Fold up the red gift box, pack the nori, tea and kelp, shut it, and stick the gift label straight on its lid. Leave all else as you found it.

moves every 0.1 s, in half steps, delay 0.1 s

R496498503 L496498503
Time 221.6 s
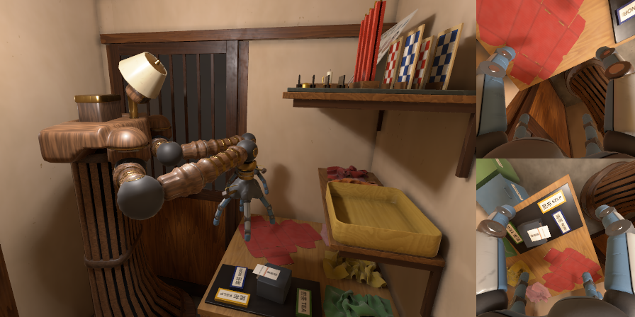C515 R511619475500600500493500600195t500390679i609500679m500609679r391500679e442560398 L517629573500600500506500400195t500610679i610500679m500390679r390500679e430563516

Lt500491504i495500502m500505502r505500502
Lt500455512i483498507m500517507r517499507
R498498502 Lt500417508i445496512m499555512r555498512
Lt500392487i434495509m499566509r566497509
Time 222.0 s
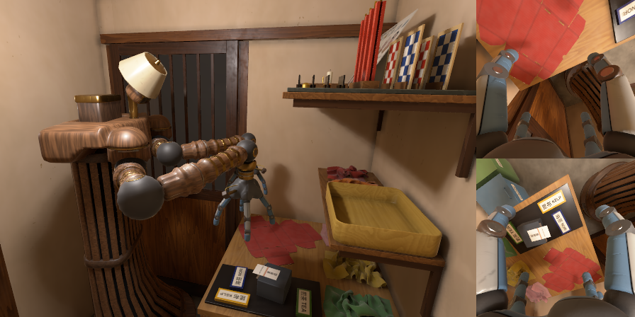C515 R511619475500600500493500600195t500390679i609500679m500609679r391500679e442560398 L517629573500600500506500400162t500582688i600499683m500400683r400500683e430563516

Lt500410472i438497502m499562502r562497502
Lt500448475i465498498m500535498r535498498
Lt500481487i493499500m500507500r507499500
Lt500494495i484501495m500516496r516501496
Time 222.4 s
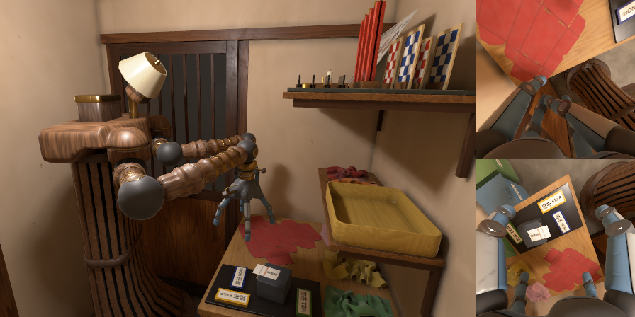C515 R511619475500600500493500600195t500390679i609500679m500609679r391500679e442560398 L517629573500600500506500400000t500480667i535495690m499465690r465496690e430563516

Lt500510505i435504452m500568447r569504447
Lt500519504i429505378m501570372r570504371
Lt500530503i493502347m502524342r508500346
Lt500528500i500502351m502512342r494500349
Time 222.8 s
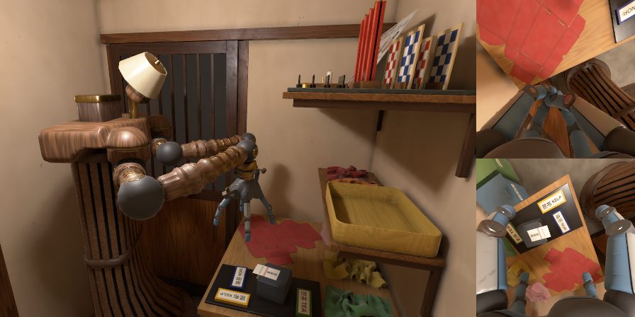C515 R511619475500600500493500600195t500390679i609500679m500609679r391500679e442560398 L517629573500600500506500400000t500485663i507497675m498482683r496500675e430563516

Lt500520504i501499354r493495351
Lt500512508i503493359m502496354r492488355
Lt500510512i504492363r490485359
Lt500512517i507493363r490484361
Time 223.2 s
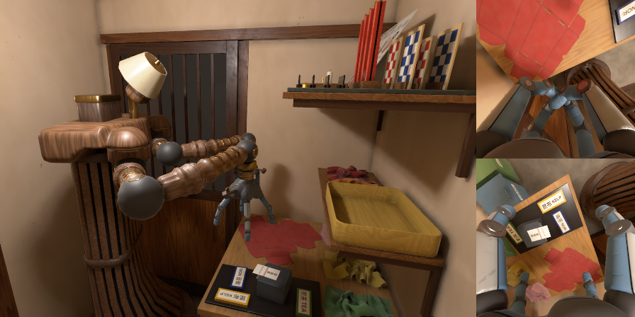C515 R511619475500600500493500600195t500390679i609500679m500609679r391500679e442560398 L517629573500600500506500400000t500499647i507505663m495500664r497513664e430563516

Lm505525397r526486391
Li508496367m507528456r532489448
Lm507492507r497492503
Lt500511523m507489509r489493509
Li508498369m507489509r489492509
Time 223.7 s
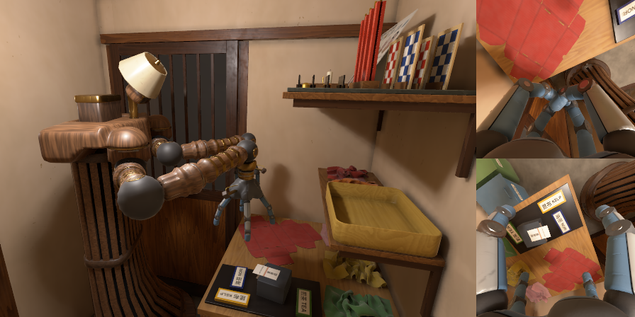C515 R511619475500600500493500600195t500390679i609500679m500609679r391500679e442560398 L517629573500600500506500400000t500500642i504500658m491499659r498513661e430563516

Lm508489508r488492508
Lt500514523i508499369m508489508r488492507
Lt500514523m508489508r489492506
Lm507488507r492495505
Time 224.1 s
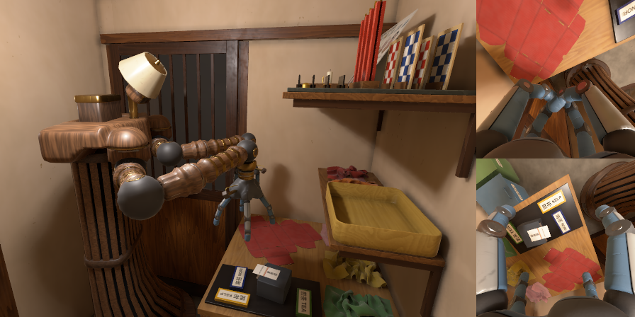C515 R511619475500600500493500600195t500390679i609500679m500609679r391500679e442560398 L517629573500600500506500400000t500496642i503499658m490488667r485506671e430563516

Lm504488506r495497504
Lm503487506r496499503
Lm501487505r497500502
Lm500487505
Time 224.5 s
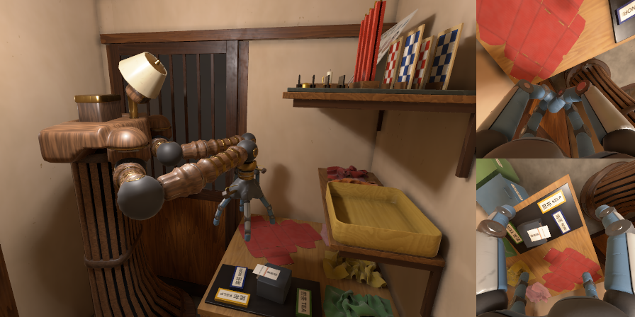C515 R511619475500600500493500600195t500390679i609500679m500609679r391500679e442560398 L517629573500600500506500400003t500495642i502498657m500472677r475500677e430563516

Lm500487504
Lm500486503r499500501
L496498503m500486503
Lm500486502
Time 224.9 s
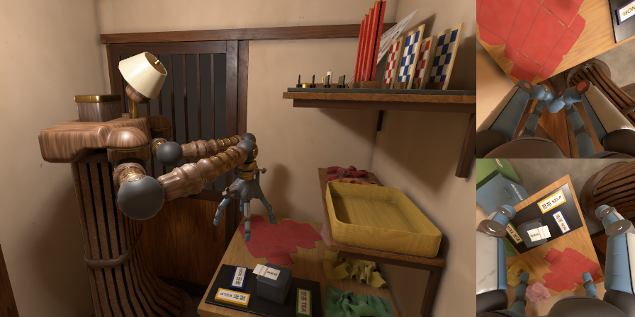C515 R511619475500600500493500600195t500390679i609500679m500609679r391500679e442560398 L517629573500600500506500400018t500494641i502497657m500456682r473500678e430563516

L496498503m500486502
Lm500486501
Lm500486501
Rt500502501i499500500m500499500r501500500 Lm500486500
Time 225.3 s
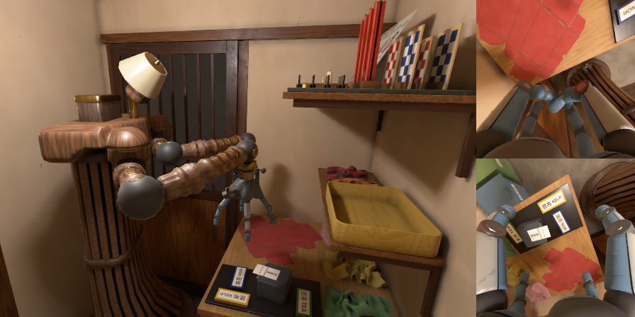C515 R511619475500600500493500600195t500390679i609500679m500609679r391500679e442560398 L516629573500600500506500400036t500495641i502497657m500439685r472500679e430563516

Rt500525509i491501504m500491504r509501504 Lm500486500
Rt500564512i464503511m500464511r536502511 Lm500486499
Rt500597500i439504512m499439512r561503512 Lm500486499
Rt500610471i438504506m499438506r562503506 Lm500486498
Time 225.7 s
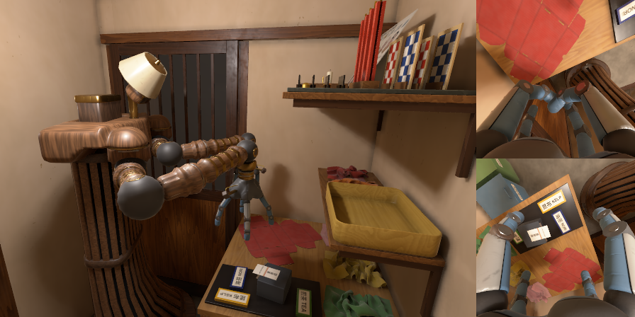C515 R511619475500600500493500600161t500418689i599501684m500599684r401501684e442560398 L516629573500600500506500400053t500495641i502497657m500422685r472500679e430563516

Rt500575469i460503501m499460501r540502501 Lm500486498
Rt500536478i483501499m500483499r517501499 Lm500486497
Rt500507495i492500499m500492499r508500499 Lm500486496
Rt500496502i453497480m500453480r547498480 Lm500486496
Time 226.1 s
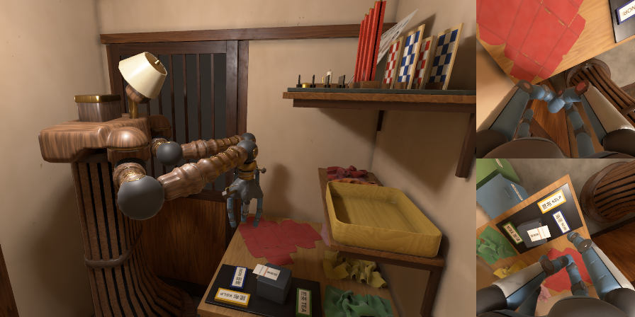C515 R511619475500600500493500600000t500526662i541505691m499541691r459504691e442560398 L516629573500600500506500400070t500495641i502497657m500405683r472500679e430563516

Rt500485506i418495410m500417408r584496406 Lm500486495
Rt500471506i455496351m501454349r544498347 Lm500486495
Rt500471501i506498349m502490340r491499346 Lm500486494
Ri506503352m502495343r489505349 Lm500487494
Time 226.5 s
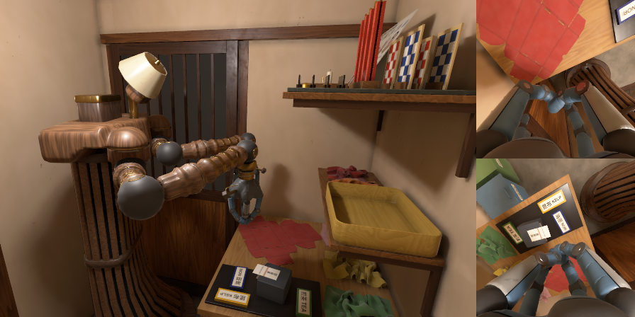C515 R511619475500600500493500600000t500513664i506499674m499518683r495497674e442560398 L516629573500600500506500400086t500494641i502497657m500388677r472500679e430563516

Rt500486505i507507356 Lm500487493
Rt500488511i508510361m502510356r488512358 Lm500489493
Rt500488514i508511364m503513361r487514361 Lm500490493
Rt500489517m503489375r488514362 Lm500490493
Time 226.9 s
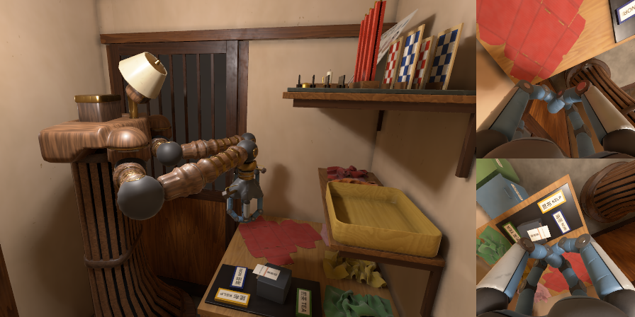C515 R511619475500600500493500600000t500501645i507491661m498501662r495489661e442560398 L516629573500600500506500400102t500494641i502497657m500372670r472500679e430563516

Ri507511367m502467423 Lm500490493
Rm502483481r489514364
Rt500490520i506511368m502511508
Rr490513364
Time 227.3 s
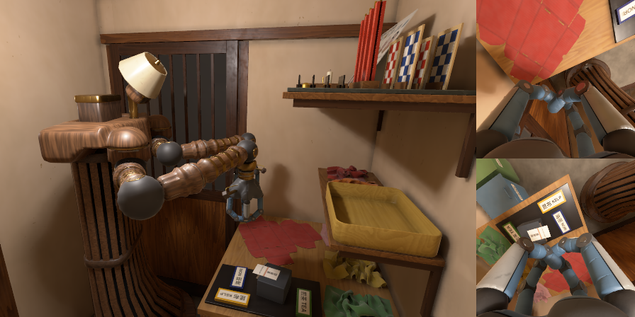C515 R511619475500600500493500600000t500501642i507492659m498502660r495490659e442560398 L516629573500600500506500400114t500495641i502497657m500361662r472500679e430563516

Rm502511508
Ri505506369m502512507r490509365
Rt500486522m501512507
Rm500512506r491507366
